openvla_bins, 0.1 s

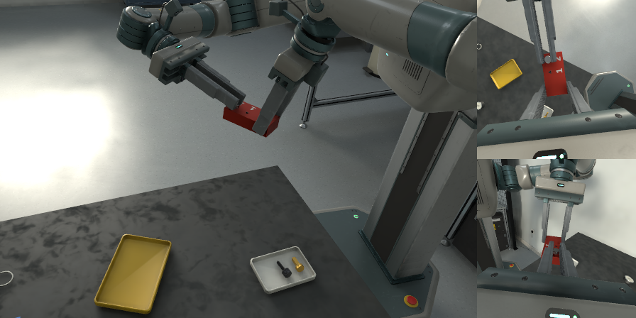R -7 -117 838, 78 59 -18, -52 46 -72, 15. L 56 -74 833, -36 66 66, 51 -46 73, 50. Camera 1485, 10 -78 -62

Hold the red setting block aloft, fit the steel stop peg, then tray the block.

129 126 126 127 128 128 25 128 128 128 128 128 128 78
